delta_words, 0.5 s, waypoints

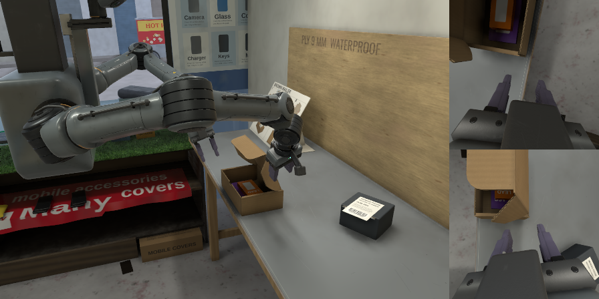R 160 468 961, 1 85 53, 86 -28 43, 48. L -75 524 1239, 32 93 -18, -92 26 -28, 48. Base. Camera 637, -1 37 93, 100 3 0

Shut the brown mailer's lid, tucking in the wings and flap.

R right 1 near 1 tipaway 0 L right 96 up 43 away 38 tipnear 9 cw 9 tipright 3 B500499500
